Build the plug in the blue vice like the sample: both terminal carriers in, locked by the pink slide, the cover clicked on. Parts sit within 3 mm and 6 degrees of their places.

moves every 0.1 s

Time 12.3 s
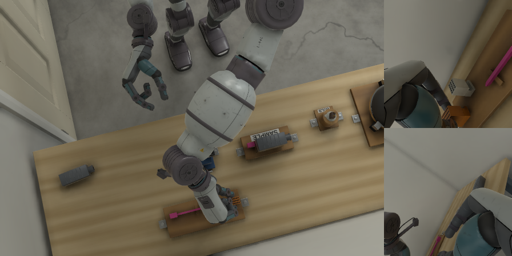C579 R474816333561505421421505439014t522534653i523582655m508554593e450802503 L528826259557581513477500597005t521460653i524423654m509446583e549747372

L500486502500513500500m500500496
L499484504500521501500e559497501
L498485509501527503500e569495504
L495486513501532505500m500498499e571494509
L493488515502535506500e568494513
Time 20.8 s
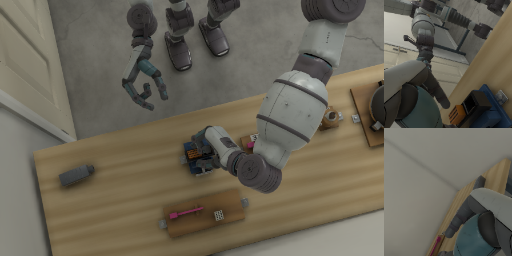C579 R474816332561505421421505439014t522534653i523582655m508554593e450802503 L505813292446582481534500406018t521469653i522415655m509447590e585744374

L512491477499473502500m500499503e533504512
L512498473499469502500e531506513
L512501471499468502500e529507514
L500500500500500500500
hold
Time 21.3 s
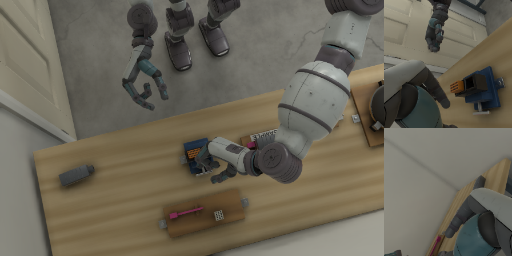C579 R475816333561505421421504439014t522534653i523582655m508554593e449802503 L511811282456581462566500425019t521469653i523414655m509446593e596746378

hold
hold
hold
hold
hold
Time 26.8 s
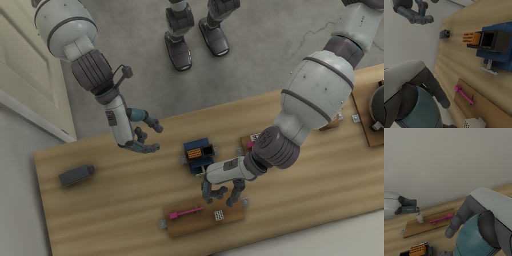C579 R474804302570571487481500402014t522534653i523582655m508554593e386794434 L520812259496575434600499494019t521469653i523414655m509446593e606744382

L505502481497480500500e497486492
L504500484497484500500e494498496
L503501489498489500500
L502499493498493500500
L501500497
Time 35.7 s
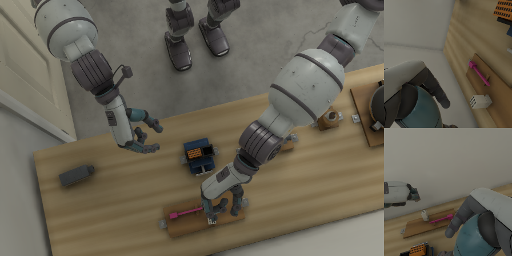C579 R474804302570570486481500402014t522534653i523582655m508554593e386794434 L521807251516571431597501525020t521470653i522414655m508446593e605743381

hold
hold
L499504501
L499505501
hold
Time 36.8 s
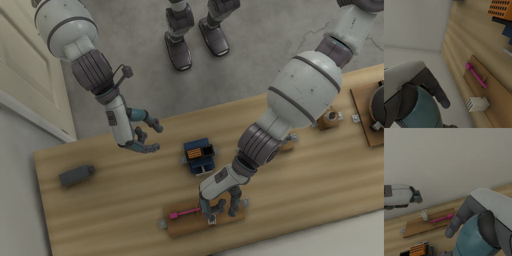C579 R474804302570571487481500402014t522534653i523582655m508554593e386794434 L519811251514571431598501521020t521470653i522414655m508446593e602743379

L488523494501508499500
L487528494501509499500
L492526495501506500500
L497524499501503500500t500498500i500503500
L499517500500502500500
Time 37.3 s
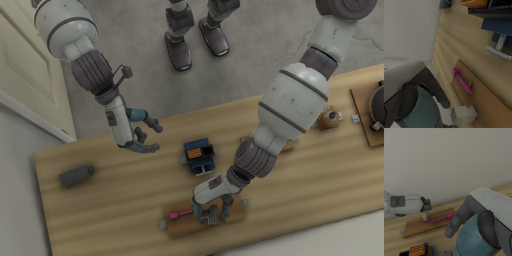C579 R474804302570571487481500402014t522534653i523582655m508554593e386794434 L514824248506572431600500509019t521469653i522414655m508446593e591749378

L500511500t501495499i501506499m500500499
Lt500498500i500502500m500500501
R500501500 Lt500497499i500504499m500499500
Lt500501500i500500501m500500501
Lt499498500i500503500
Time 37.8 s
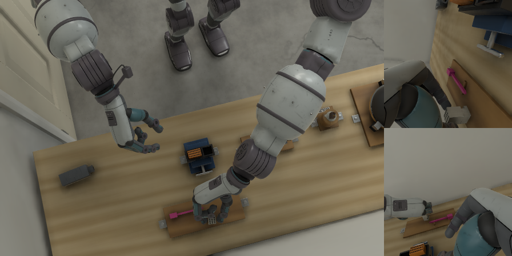C579 R474804302570571487481500402014t522534653i523582655m508554593e386794434 L514827248506572431600500509013t522466652i523419655m509446593e589751378

L500501501i500504501
Lt500497501i501506500
Lt500497501i501506500
Lt500496500i501507499
Lt500498499i500503499
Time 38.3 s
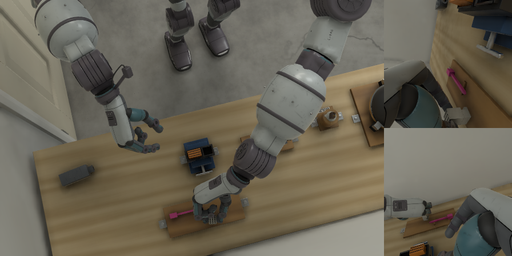C579 R474804302570571487481500402014t522534653i523582655m508554593e386794434 L514827248506572431600500509007t521463654i524425655m509446593e590751378

Lt501494498i501506498m500500498
Lt501490497i501509497m500501496
Lt501489497i501510497
Li502510497m500500496
Lm500500496
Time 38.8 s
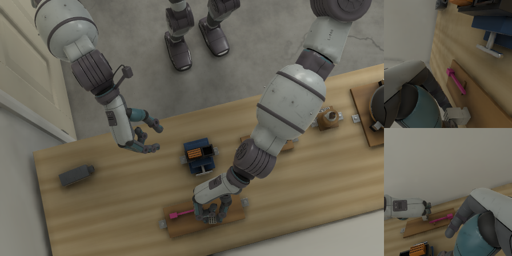C579 R474804302570571487481500402014t522534653i523582655m508554593e386794434 L514827248506572431600500509006t521462653i524426655m509446588e590751378

Lm500500496
Li501511497m500500496
hold
Lm500500496
hold
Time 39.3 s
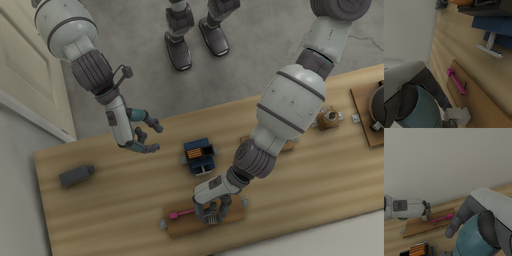C579 R474804302570571487481500402014t522534653i523582655m508554593e386794434 L514827248506572431600500509006t521462653i524426655m509446582e590751378

L500499499t502490498m500500497
L500498499m500499497
hold
hold
L500499500
L500495500
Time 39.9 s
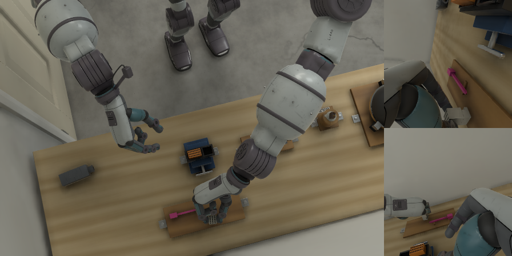C579 R474804302570571487481500402014t522534653i523582655m508554593e386794434 L514826248506572431600500509006t521462653i524426655m509445579e590751378

L501489501500502500500
L501483504500509500500
L502480509500515500500e510501505
L503479519501521500500e514503507
L503479528501527501500e515505509
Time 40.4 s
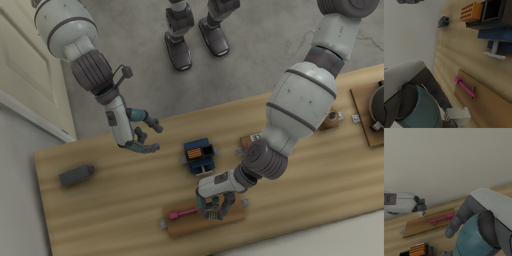C579 R474804302570570487481500402014t522534653i523582655m508554593e386794434 L514817252492572431599500488006t521462653i524426655m509445579e595750380

L503483534501529501500e513505507
L502485534500530501500e508501504
L501486534501530501500e503496499
L501487535501530501500e498494496
L500489535501530501500e495492494
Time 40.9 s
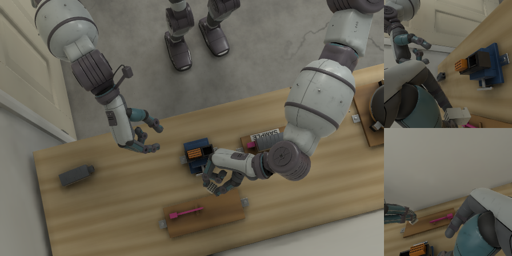C579 R474804302570571487481500402014t522534653i523582655m508554593e386794434 L514808272456572446578500438006t521462653i524426655m509445579e600750382

L500490535501530500500
L500495535502530500500
L500497534501529500500
L499500530501525500500
L499504525502520500500
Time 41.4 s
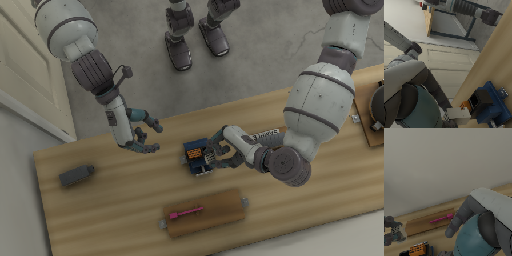C579 R474804302570571487481500402014t522534653i523582655m508554593e386794434 L514805291435571475537501407006t521462653i524426655m509445579e596748379

L499506517501514500500e491497494
L499507510501508499500
L499504505
L500501502
hold
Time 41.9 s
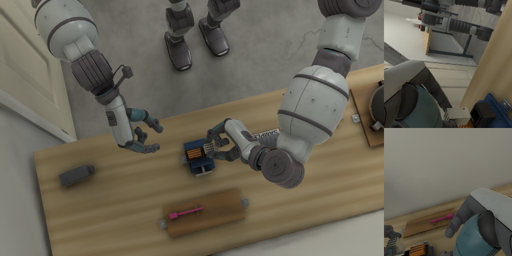C579 R474804302570571487481500402014t522534653i523582655m508554593e386794434 L513807297432572485524502403006t521462653i524426655m509445579e594747378

hold
L499501500
L499502499501499500500
L498504498502497499500
L499505499
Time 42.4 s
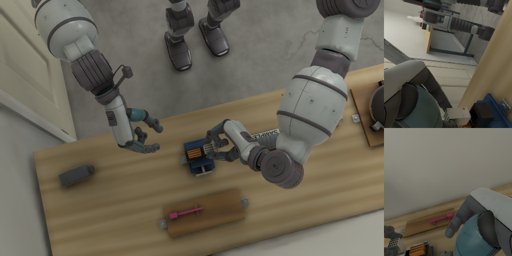C579 R474804302570571487481500402014t522534653i523582655m508554593e386794434 L513809297433573485526504403006t521462653i524426655m509445579e593747378

L500505500
L500505500
L500506500
L500506500
L500506500
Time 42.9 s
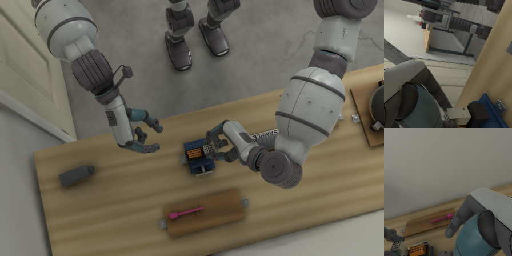C579 R474804302570571487481500402014t522534653i523582655m508554593e386794434 L513812297433573485526504404006t521462653i524426655m509445579e592749378

L500505499
L501505500
L500505500
L500506500
L500506500
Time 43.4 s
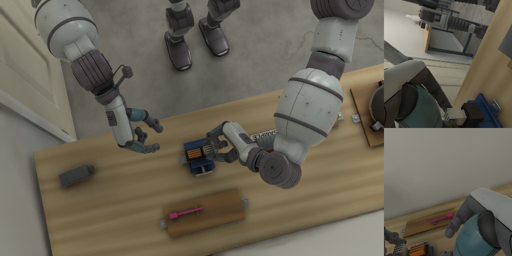C579 R474804302570571487481500402014t522534653i523582655m508554593e386794434 L513815297433573485526504404006t521462653i524426655m509445579e590750378

L500505500
L500505500
L500506500
L500506500
L500506500
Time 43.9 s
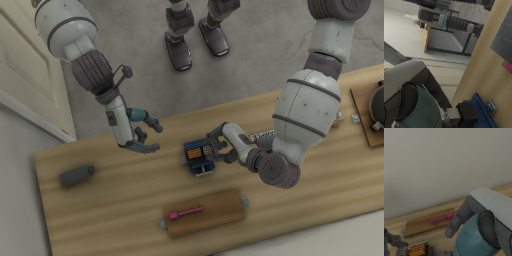C579 R474804302570571487481500402014t522534653i523582655m508554593e386794434 L513818296433573485526504404006t521462653i524426655m509445579e589751378

L500506500
L500505500
hold
hold
hold
Lt501494498i501506498m500499500
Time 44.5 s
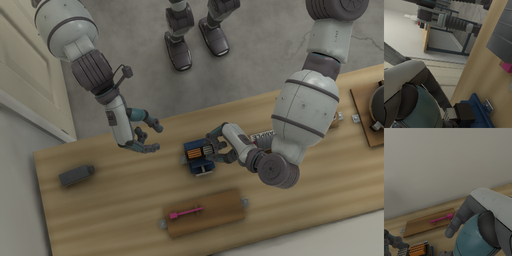C579 R474804303570571487481500402014t522534653i523582655m508554593e386794434 L513819297433573485526504404006t521462653i524426655m509445579e588752378

Lt500499500i500501500m500499500
Lt500501500i500499500m500501500
Lm500501500
Lt500501500i500499500
Lt500501500
Lt501504500i500496500
Lt500505500i499493499m500500502
Lt500503500i499493499m500501508
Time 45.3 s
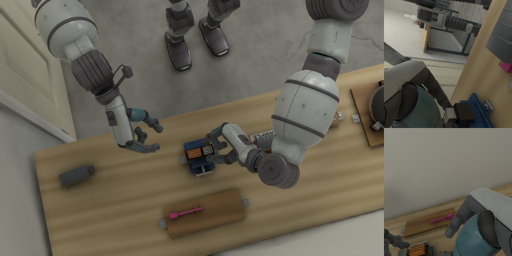C579 R474804302570571487481500402014t522534653i523582655m508554593e386794434 L513820296433573485526504404014t521467653i523421655m509445579e588752378

Lt500500501i499497500m500501507
L500498500t500501500i499498500m500500506
L501493501t500502500i499498500m500500503e505494499
L503487500501497498500i500498500m500500503
L505481500502490495500m500500503
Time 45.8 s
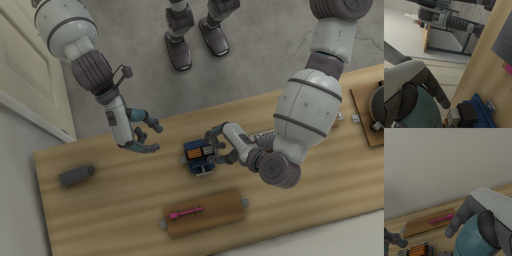C579 R474804302570570487481500402014t522534653i523582655m508554593e386794434 L513816296435574484528503404018t521470653i522415655m509447588e590750378

L507483500504483491500m500500503
L512486499506476488500m500500503
L514491497508472486500m500499503e533488509
L515496496511470486500e527485506
L515497494512470488500e519485503
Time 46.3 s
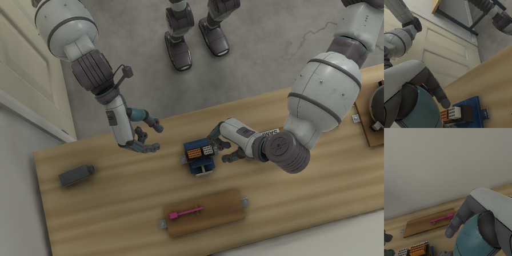C579 R474804303570570487481500402014t522534653i523582655m508554593e386794434 L521811295465589471568503427019t521470653i523414655m509446592e608744383

L516499493513470490500e514487501
L517499492515470491500e509487499
L517501493516470492500e506488498
L517501492516470494500e504489498
L517501492517470496500e503491498
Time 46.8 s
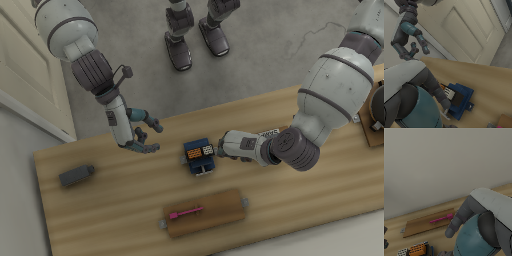C579 R474804302570571487481500402014t522534653i523582655m508554593e386794434 L531811291495599487597502477019t521470653i523414655m509446593e612737382

L518502492518470498500e503494499
L519502491517470500500e504497501
R500500497 L520501490516470502500e506499503
R500502492500498500500 L521502492517470504500e508501505
R500507484500496500500 L522504493517470506500e511505508
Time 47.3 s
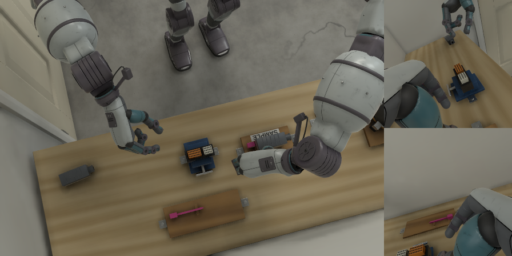C579 R474805301570571487482500402014t522534653i523582655m508554593e385794432 L541812288492598518594501534019t521470653i523414655m509446593e614736383

R500511470500493500500 L522503492515470508500e515506511
R501516458500489500500 L522503492514470510500e518507515
R500520447500487500500 L523504493513470511500e521510519
R499521442500486500500e505481438 L523504494511470513500e523512523
R499520442499487500500e518488441 L522504496509471513500
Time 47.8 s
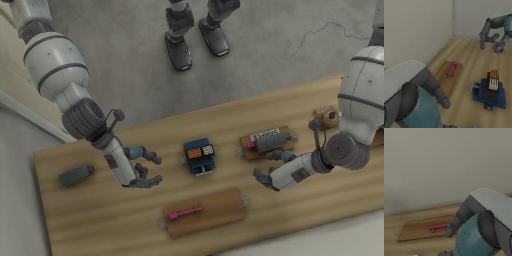C579 R474814278571571503503501400014t522534653i523582655m508554593e383785405 L552813284459586530560500580019t521470653i523414655m509446593e624740391

R499519444499488500500e533500447 L521503497507473513500
R499518451500489500500e540504452 L518504499506476513500
R501516459500490500500e536501457 L515504499504479511500
R501508470499493501500 L510500498502485508500
R500507483499496501500 L505501500501492505500
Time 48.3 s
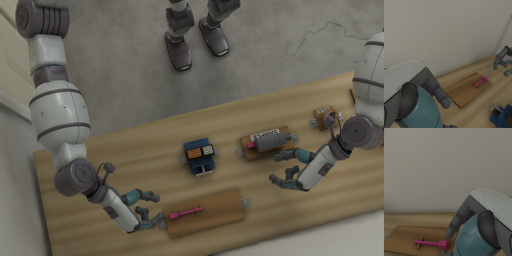C579 R474822254569570517523501403014t522534653i523582655m508554593e400784380 L560814282432572516522499598019t521470653i523414655m509446593e635745403

R499503493 L501500501
L499500501499499501500
hold
hold
R503503498
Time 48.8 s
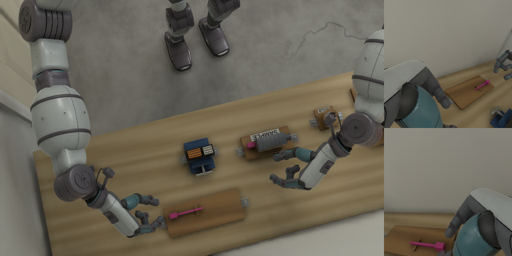C579 R473823253569571517524500403014t522534653i523582655m508554593e401784379 L560814282430570513519500598019t521470653i523414655m509446593e635747404

R505506495 L501500500
R510512493
R514516492500501500500
R516520495
R514520499t500501500
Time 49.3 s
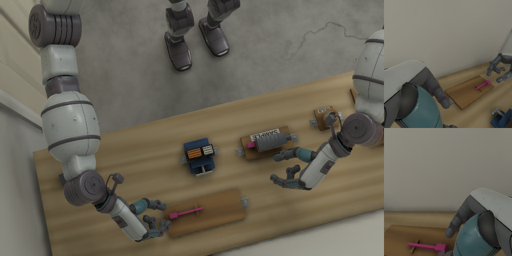C579 R479830250569571517524500403014t522534653i523582655m508554593e408786376 L561814282430570513519500598019t521470653i523414655m509446593e636747404

R511515501t500499500
R506510501t500504499i500497499m500500499
R503504501t500500501i499500500m500499500
Rm500500501
Rt500503500i500497500m500500499
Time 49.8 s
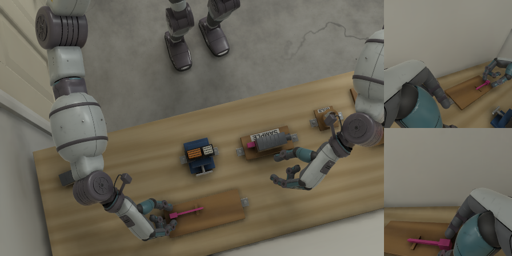C579 R482835250569571517524500403012t522535653i523581654m509554593e411787376 L561814282430570513519500598019t521470653i523414655m509446593e636747404

Rt500509498i501491498m500499496
Rt500514496i502487497m500499496
Rt500513497i502488497m500500496
Rt500507498i501493498m500500496
Rt501504499i501496499m500500496
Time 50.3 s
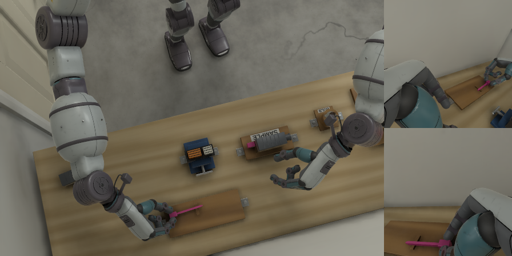C579 R482835250569571517524500403000t522543652i524573653m509554587e411787376 L561814282430570513519500598019t521470653i523414655m509446593e636747404

Rt501505499i501495499m500500496
Ri501494499m500500496
Rt501506498m500500496
Rt501507498i501492498m500500496
R500499500t501508498m500501497
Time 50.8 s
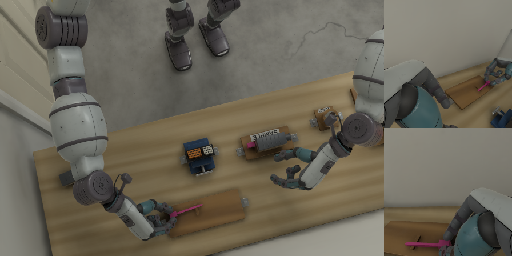C579 R482835250569571517524500403000t522543652i525573654m509554581e411787376 L561814282430570513519500598019t521470653i523414655m509446593e636747404

R499495500i501491497
R498490502t501509498m500502499
R492487512i501491497
R484487524500501500500t501510497m500501499
R476489536500502500500t502511497i502490497
